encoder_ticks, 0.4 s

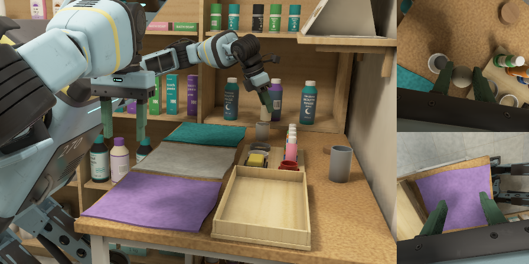R joints 149 51 -74 134 -55 103 0, 323 -201 182, -1 -1 -100, -100 1 1, 57. L joints 149 65 -101 106 -99 85 61, 574 392 125, 39 14 -91, 35 -94 1, 34. Torso joints 271. Base. Camera 620 -892 397, -20 94 -27, 98 22 2
3738,2632,1203,3573,1428,3225,2044,57,3738,2783,904,3250,924,3016,2744,34,271,0,0,2048

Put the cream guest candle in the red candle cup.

3737,2633,1203,3574,1427,3224,2044,57,3716,2665,923,3268,936,3004,2799,30,272,0,0,2048
